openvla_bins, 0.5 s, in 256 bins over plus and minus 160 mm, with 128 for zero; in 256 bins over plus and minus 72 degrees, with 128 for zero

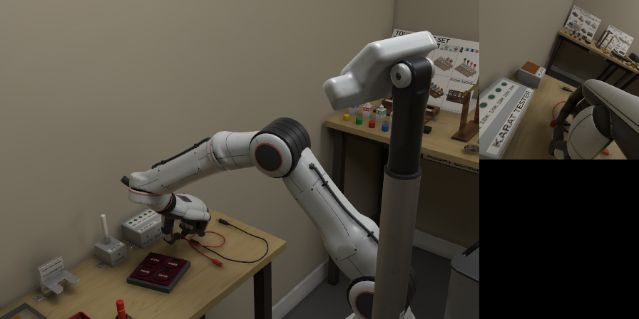R -162 224 1709, -8 82 57, 74 -34 59, 0, tips 25 52 154, 26 78 157, 9 65 87, -15 61 78, -32 60 71. Camera 1006, -3 -89 -46

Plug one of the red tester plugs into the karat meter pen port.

129 125 126 139 122 139 1 129 129 127 129 127 127 128 128 130 128 128 129 128 128 129
